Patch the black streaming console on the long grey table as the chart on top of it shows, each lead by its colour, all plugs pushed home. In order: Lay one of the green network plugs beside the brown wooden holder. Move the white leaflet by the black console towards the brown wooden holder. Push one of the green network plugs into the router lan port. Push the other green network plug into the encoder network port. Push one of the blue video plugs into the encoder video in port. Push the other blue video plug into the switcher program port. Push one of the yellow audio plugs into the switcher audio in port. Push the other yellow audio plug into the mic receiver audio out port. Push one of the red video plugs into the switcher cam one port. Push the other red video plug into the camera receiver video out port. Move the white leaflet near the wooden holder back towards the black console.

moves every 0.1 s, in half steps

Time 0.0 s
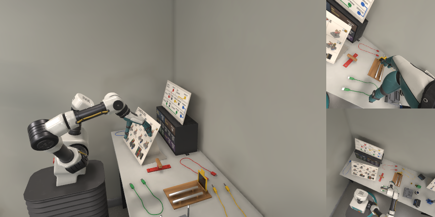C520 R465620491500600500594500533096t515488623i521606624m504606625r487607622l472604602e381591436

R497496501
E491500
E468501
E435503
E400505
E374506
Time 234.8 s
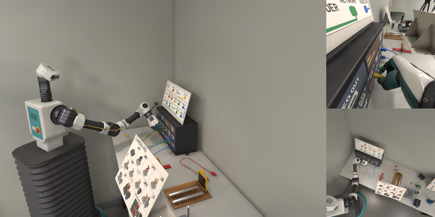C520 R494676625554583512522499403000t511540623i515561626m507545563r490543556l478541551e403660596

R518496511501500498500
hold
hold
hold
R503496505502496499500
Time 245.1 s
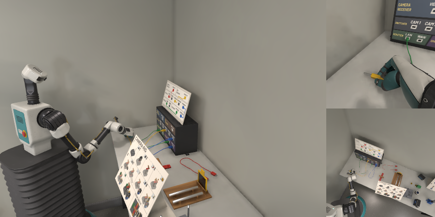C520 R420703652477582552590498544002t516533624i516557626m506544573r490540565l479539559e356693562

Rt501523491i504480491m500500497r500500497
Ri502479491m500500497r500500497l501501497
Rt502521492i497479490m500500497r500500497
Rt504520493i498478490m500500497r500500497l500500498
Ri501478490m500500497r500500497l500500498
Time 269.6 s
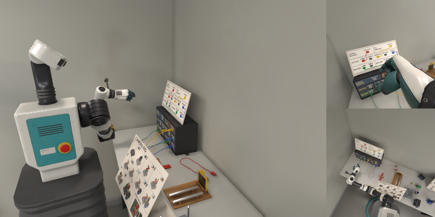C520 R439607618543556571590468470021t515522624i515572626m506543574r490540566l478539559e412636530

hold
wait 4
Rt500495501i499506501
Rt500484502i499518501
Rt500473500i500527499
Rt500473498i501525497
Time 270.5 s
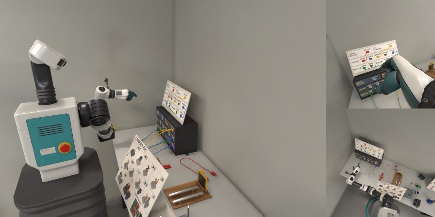C520 R439607618543556571590468470047t515506626i514591627m506543574r490540566l478539559e412636530

Rt500482497
hold
hold
hold
R509488496502504496500t500512501i500493501
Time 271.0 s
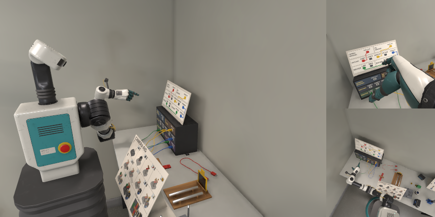C520 R439607618544556571590468470071t515488623i515605624m506543574r490540566l478539559e412636530

R523480495506510494500t500516501i499489502
R545464493510518490500t500514498i499487500
R563450489513524484500t500510493i500487493
R581436485516530479500t501511485i501489488
R591426479520536477500t501510485i501489484
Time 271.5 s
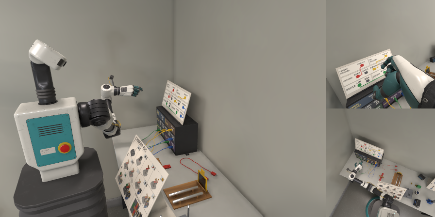C520 R455596616564541565577462449035t516513613i516582616m506543574r490540566l478539559e420632534

R593420471521538475500t501511490i501490489
R589418467521538475500t500504496i501492495
R587416461522538473500t500504499i500498499
R585416457523538471500t500502499i500498499
R580416453521536470500t500509498i501492497m500500498r500500498l501500498
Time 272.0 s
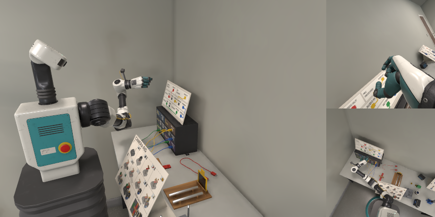C520 R479574607589513544545459420022t516521606i517573607m506543574r490540566l478539559e435623540

R579416447521536470500t500501499i500497499m499500500r499500500l501500500
R576416441521536470500t501506498i501493498m500500498r500500498l500500499
R572416439520536468500t500497501i499504502m500500501r500500501l500500501
R569416433520538468500i499504502
R567418427518538467500m500500502
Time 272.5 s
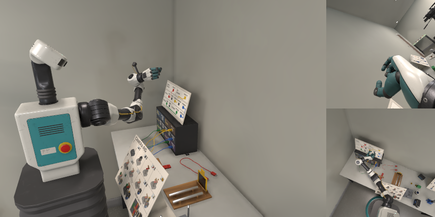C520 R499552591597481512506468405020t516522606i517571608m506543574r490540566l479539559e451612542

R565420424516538466500
R560426423515536465500
R551446432512530466500
R540472447506522469500
R526508473497506476500
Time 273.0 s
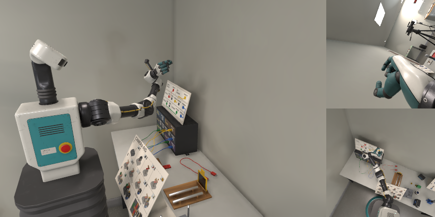C520 R512539574588454485474480406021t516522606i517572608m506543574r490540566l479539559e467602537

R513540493491492484500
R503570511486482488500
R501584519483478493500
R501592519479476497500
R503594515478474499500
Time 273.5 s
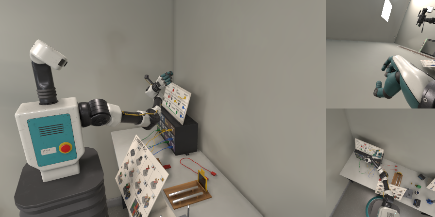C520 R514559579584447508489467406021t516522606i517572608m506543574r490540566l479539559e477613525

R505596512474474502500
R507598508473476503500
R510600503472476505500
R510600499471478507500
R513604493469480511500
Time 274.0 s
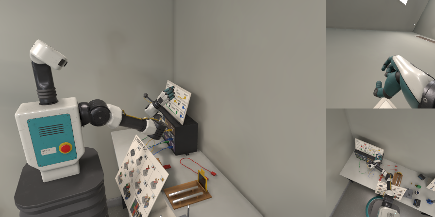C520 R516586582581456539510445417021t516522606i517572608m506543574r490540566l479539559e486620509

R513606489466482511500
R515606481466482513500
R517610473463484514500
R520610463462488516500
R522610455461492517500
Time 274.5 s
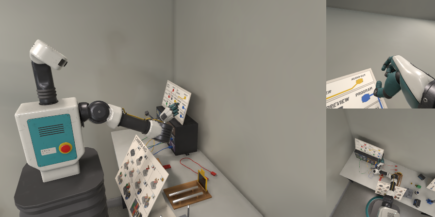C520 R521616576578481560528424441021t516522606i517572608m506543574r490540566l479539559e495618493

R523604449461496517500
R525600445459500516500
R532592449455504516500
R539582458453510515500
R548570471449516513500
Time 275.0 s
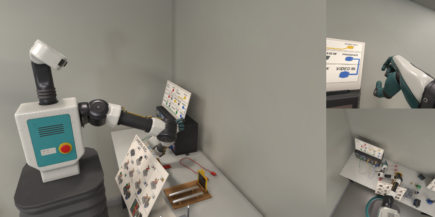C520 R530642564580516558538412472021t516522606i517572608m506543574r490540566l479539559e501611483

R553564483448520512500
R556560489448522512500
R558562486447522514500
R557562479446520516500
R555558475446518516500
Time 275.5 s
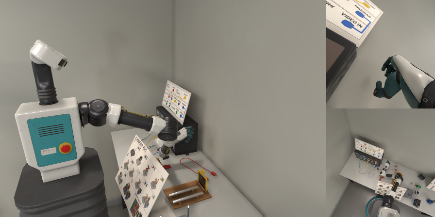C520 R546660558584547528547412506021t516522606i517572608m506543574r490540566l479539559e502608482

R553558470445516518500
R552558467444516519500
R549556461445514522500
R546556457446512523500
R543552455448510524500
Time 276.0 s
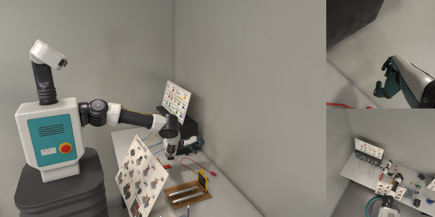C520 R560677547575566490564433538021t516522606i517572608m506543574r490540566l479539559e503605483

R541552450448508529500
R535548448451506530500
R531544447453504531500
R527542446454500534500
R525536450458498534500
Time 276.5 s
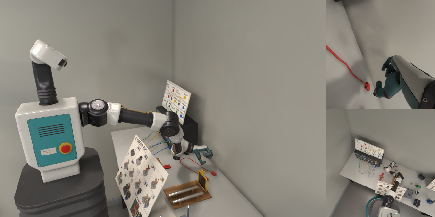C520 R568691532554573458578475557021t516522606i517572608m506543574r490540566l479539559e504602484

R519528456467496532500
R514520466476494528500
R508510477483494518500
R503502486491496513500
R498498492
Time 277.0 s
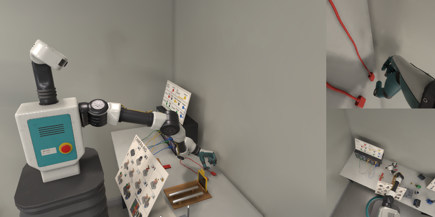C520 R571696525542574447579500562021t516522606i517572608m506543574r490540566l479539559e504601484

hold
hold
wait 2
R496492498498500499500
R494490499
hold
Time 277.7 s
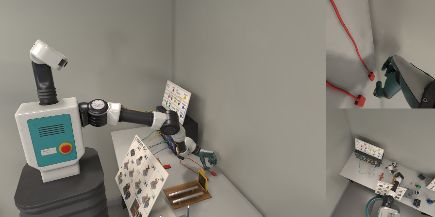C520 R571696525542573446579500562021t516522606i517572608m506543574r490540566l479539559e504601485

R493490501
hold
hold
R500500496t500501500
R501512494501502498500t501504499i501496499m500500499
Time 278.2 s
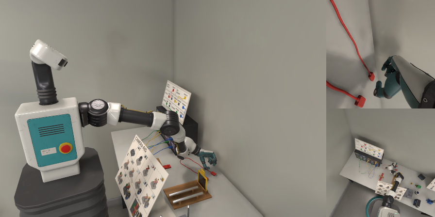C520 R572697525542573446579500562020t516522606i517572608m506543574r490540566l479539559e504602484

R503524490503504499500t500501500i500499500m500501500
R500528491t501504499i501495498m500500499r500500499l500500499
R498526495501500498500t500500501i500500501m500500501r500500501l501500500
R496520498t500499500i500501500r500500501
R496514500l500500501
